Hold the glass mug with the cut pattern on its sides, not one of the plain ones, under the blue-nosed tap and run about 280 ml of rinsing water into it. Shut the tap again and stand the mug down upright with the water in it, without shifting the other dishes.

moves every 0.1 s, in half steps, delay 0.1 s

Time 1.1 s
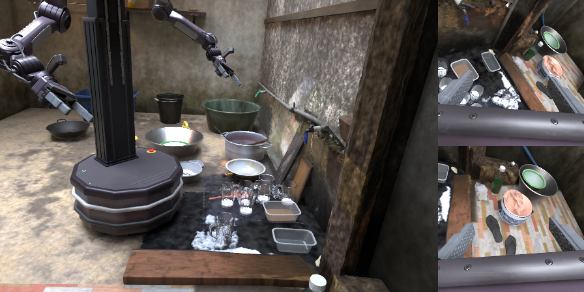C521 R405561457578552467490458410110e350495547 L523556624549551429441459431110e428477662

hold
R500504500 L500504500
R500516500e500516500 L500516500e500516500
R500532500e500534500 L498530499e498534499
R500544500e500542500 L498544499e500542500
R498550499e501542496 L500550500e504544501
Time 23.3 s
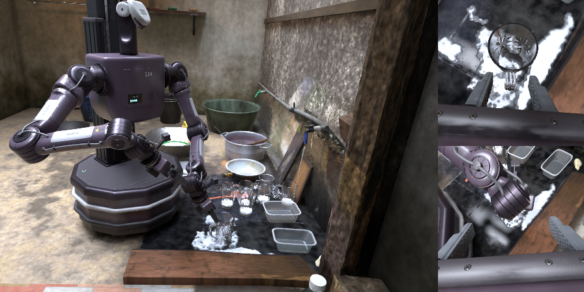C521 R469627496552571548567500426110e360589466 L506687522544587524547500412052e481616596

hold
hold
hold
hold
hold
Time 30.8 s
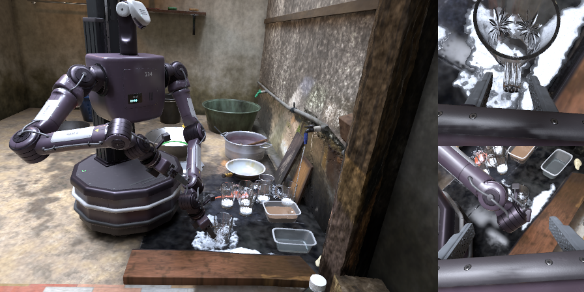C521 R469627496552571548567500426110e360589466 L504707520544587524547500412053e478615586

L502510501
L502504501
hold
hold
hold
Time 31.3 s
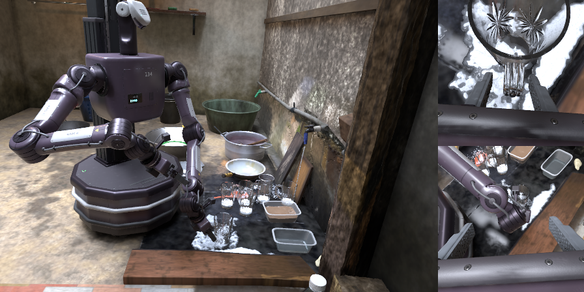C521 R469627496552571548567500426110e360589466 L504710521544587523547500412053e477614584

hold
hold
L500500500500500500460
L500500500500500500460
L500498500500500500460
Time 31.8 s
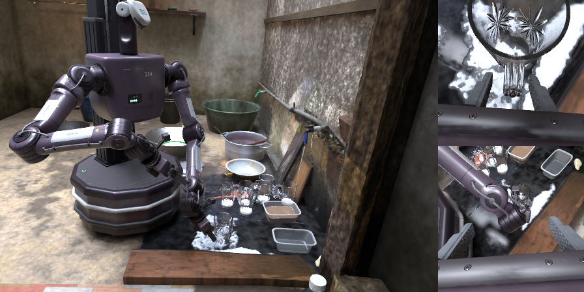C521 R469627496552571548567500426110e360589466 L504710521544587524547500412053e477614584

hold
L500498500500500500460
L500498500500500500464
hold
hold
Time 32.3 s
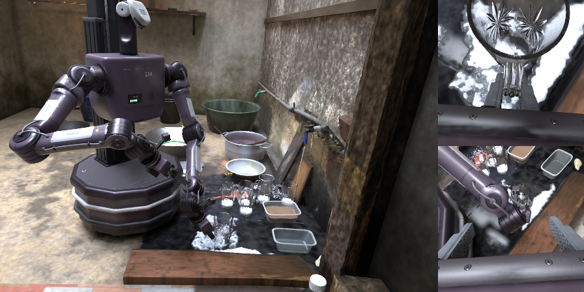C521 R469627496552571548567500426110e360589466 L504710521544587524547500412020e477614584

hold
L500494500
L500486500
L500468500
L500450500
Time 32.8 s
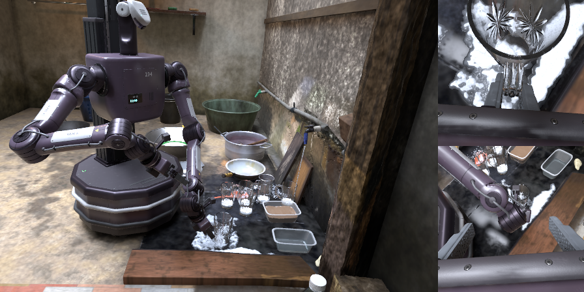C521 R469627496552571548567500426110e360589466 L504709521543587523547500412020e477615585

L499432502
L501418503
L503412502
L510414507501502498500
L526420515501506498500
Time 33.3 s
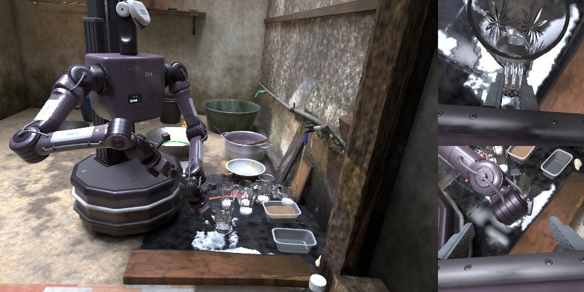C521 R469627496552571548567500426110e360589466 L504688521544587523547500412020e481616596

L539432527501510498500
L556442539501514498500
L567450547501516498500
L572454550500518500500
L572456550500518500500
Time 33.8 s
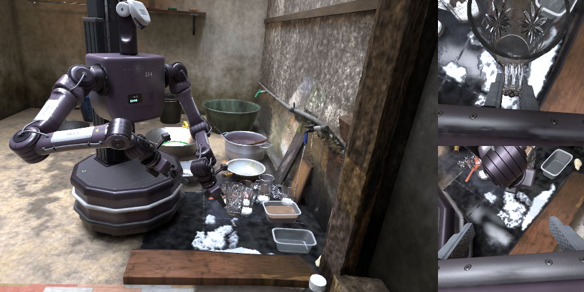C521 R469627497552571548567500426110e360589466 L519672531546587518535500406020e484616611

L571458556499514497500
L567464561499512497500
L563470568501510498500
L560474571501506498500
L558478574501504498500
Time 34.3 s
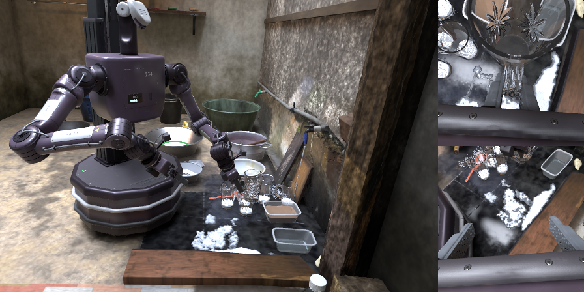C521 R469627497552571548567500426110e360589466 L538662548548587511523500403020e482616626

L556480578
L554480576499502497500
L556478578499504497500
L556478578501504498500
L555480575501502498500
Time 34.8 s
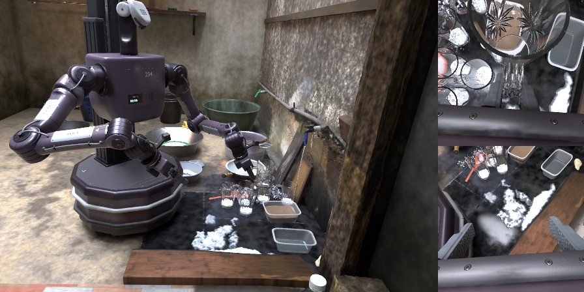C521 R469627497552571548567500426110e360589466 L552658567548587509520499402020e478615634

L559480570501504498500e496496517
L563480563502506497500e505494511
L570484546501508498500
L580488529499512497500
L590490511499516497500
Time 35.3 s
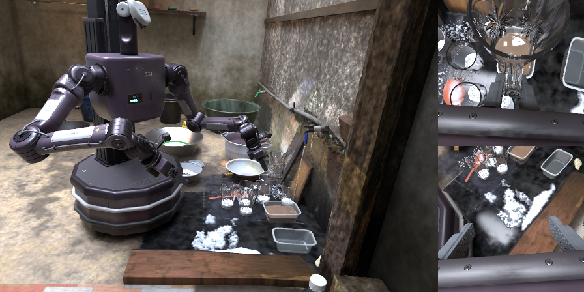C521 R469627497552571548567500426110e360589466 L572654585548587506513500401020e481613636

L592492501501518498500
L583492496499516497500
L570494497501514496500
L551494496501510496500
L529494496499506497500
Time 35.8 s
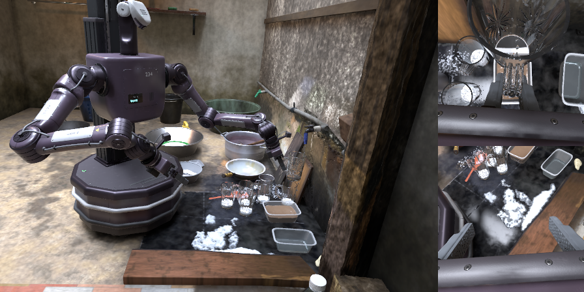C521 R469627497552571548567500426110e360589466 L594654585549587499497500400020e496605632

L511494498
hold
hold
hold
hold
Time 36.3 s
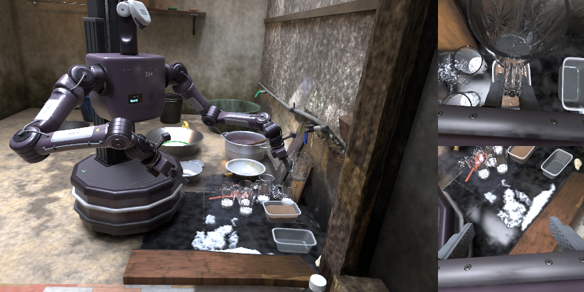C521 R469627497552571548567500426110e360589466 L597654585549587498496500400020e497604632

L498492499
hold
L498494499499500497500
hold
hold
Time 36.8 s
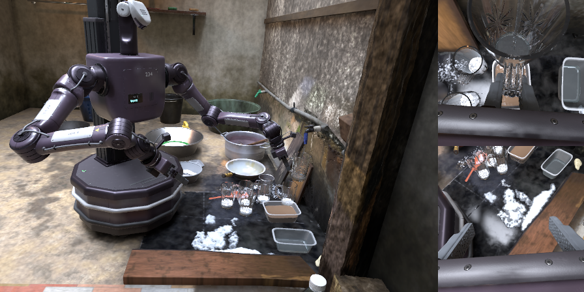C521 R469627497552571548567500426110e360589466 L597654585549587498496500400020e497604632

hold
hold
hold
hold
hold
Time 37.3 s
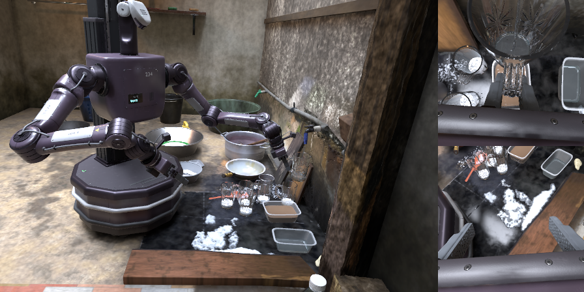C521 R469627497552571548567500426110e360589466 L597654585549587498496500400020e497604632

hold
hold
hold
hold
hold
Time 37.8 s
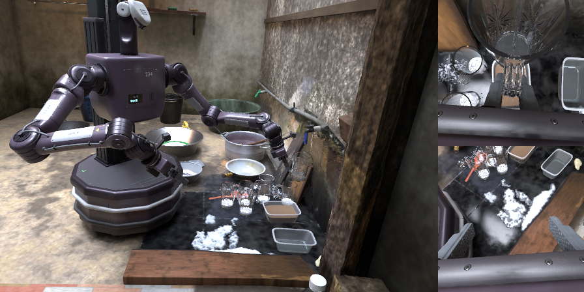C521 R469627497552571548567500426110e360589466 L597654585549587498496500400020e497604632

hold
hold
hold
hold
hold
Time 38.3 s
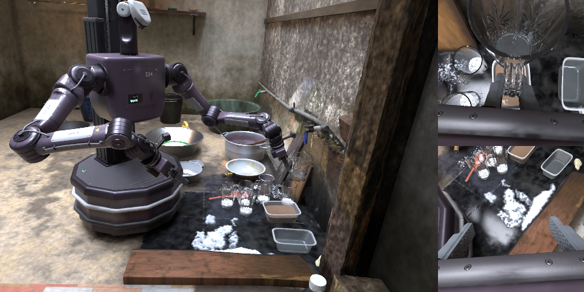C521 R469627497552571548567500426110e360589466 L597654585549587498496500400020e497604632

hold
hold
hold
hold
hold
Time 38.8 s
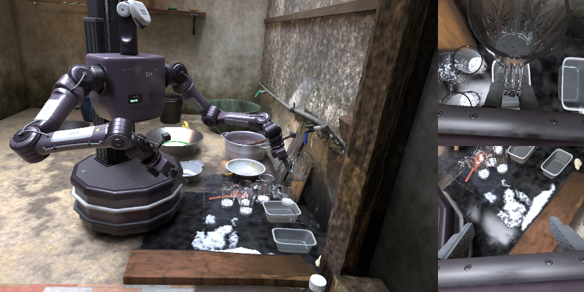C521 R469627497552571548567500426110e360589466 L597654585549587498496500400020e497604632

hold
hold
hold
hold
hold
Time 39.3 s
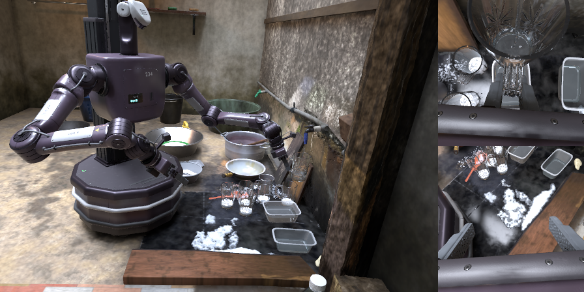C521 R469627497552571548567500426110e360589466 L597654585549587498496500400020e497604632

hold
hold
hold
hold
hold
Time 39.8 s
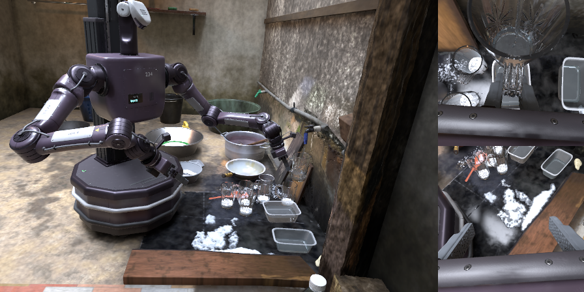C521 R469627497552571548567500426110e360589466 L597654585549587498496500400020e497604632

hold
hold
hold
hold
hold
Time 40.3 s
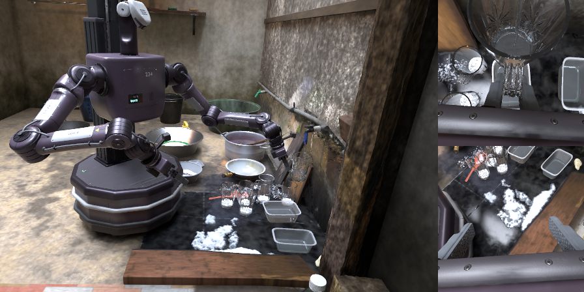C521 R469627497552571548567500426110e360589466 L597654585549587498496500400020e497604632

hold
hold
L500494500501500496500
hold
hold
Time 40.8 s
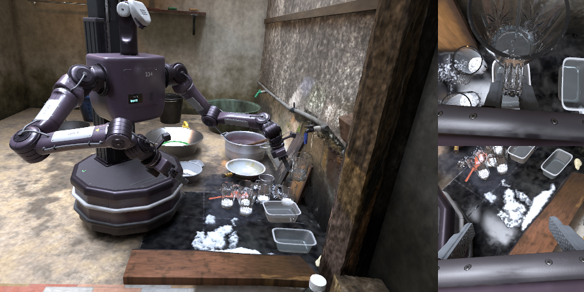C521 R469627497552571548567500426110e360589466 L597654585550587498496500400020e497604633

hold
hold
hold
hold
hold
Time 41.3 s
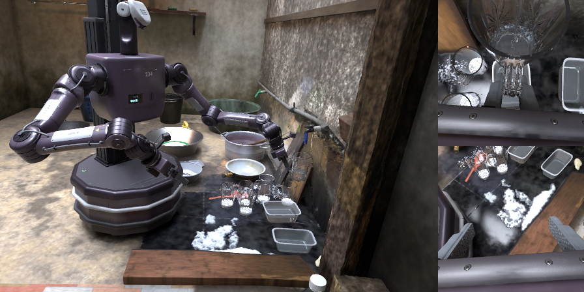C521 R469627497552571548567500426110e360589466 L597654585550587498496500400020e497604633

hold
hold
hold
hold
hold
